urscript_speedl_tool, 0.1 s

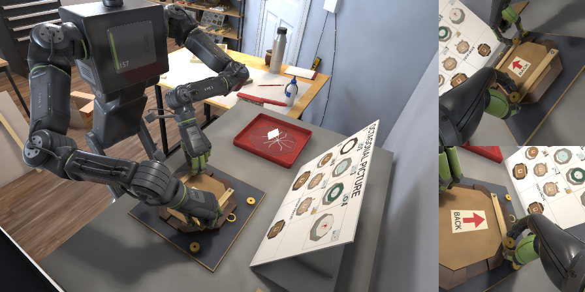R -27 579 390, -1 100 0, 97 1 25, 28, tips 15 25 125, 24 68 126, 7 68 126, -10 41 66, -21 40 59. L -64 577 589, -1 100 0, -56 0 83, 28, tips 15 -25 125, 24 -68 125, 6 -69 126, -10 -40 66, -21 -39 59. Base. Camera 632, 2 64 77, 100 -4 0

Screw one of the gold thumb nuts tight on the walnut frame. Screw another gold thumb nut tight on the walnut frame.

speedl(in_tool([-0.002, -0.004, 0.011, 0.04, 0.02, -1.45]), a=5) # right
rq_move(183) # right
set_thumb([0.000, 0.000, 0.000]) # right
set_index([0.000, 0.000, 0.000]) # right
set_middle([0.000, 0.000, 0.000]) # right
set_ring([0.000, 0.000, 0.000]) # right
set_little([-0.004, -0.011, 0.008]) # right
speedl(in_tool([0.003, -0.011, 0.011, 0.03, 0.02, -1.67]), a=5) # left
rq_move(181) # left
set_thumb([0.000, 0.000, 0.000]) # left
set_index([0.000, 0.000, 0.000]) # left
set_middle([0.000, 0.000, 0.000]) # left
set_ring([0.000, 0.000, 0.000]) # left
set_little([0.000, 0.000, 0.000]) # left
set_base([0.000, 0.000, 0.00])
